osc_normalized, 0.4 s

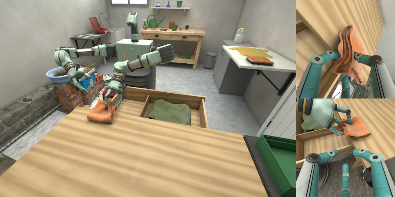R 539 -145 935, 26 72 -64, 71 -60 -38, 44, tips 0 -30 147, 26 15 147, -26 15 147. L 604 23 884, 75 -6 -66, 65 -6 75, 34, tips 0 25 146, 22 -12 146, -21 -12 146. Base. Camera 1144 382 1358, -80 -19 -57, -24 97 1

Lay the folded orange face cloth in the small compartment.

[0.000, 0.000, 0.000, 0.000, 0.000, 0.000, 0.39, 0.000, 0.000, 0.000, 0.000, 0.000, 0.000, 0.000, 0.000, 0.000, 0.000, 0.000, 0.000, 0.000, 0.000, 0.000, 0.46, 0.000, 0.000, 0.000, 0.006, -0.001, 0.004, 0.004, 0.000, -0.001, 0.000, 0.000, 0.000]
